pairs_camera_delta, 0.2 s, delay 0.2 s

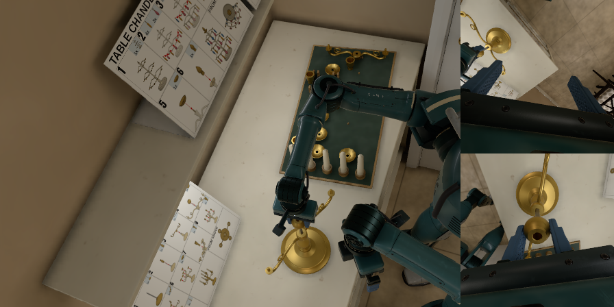R 194 192 1460, 21 48 85, -93 -17 32, 39. L 280 228 1102, 21 48 85, 22 83 -52, 110. Base. Camera 1626, -21 -48 -85

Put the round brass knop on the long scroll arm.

R: position x=+2 y=+4 z=+8 grip=-38 | L: position x=+0 y=+0 z=+0 | base forward=+0 left=+0 turn_left=+0.0
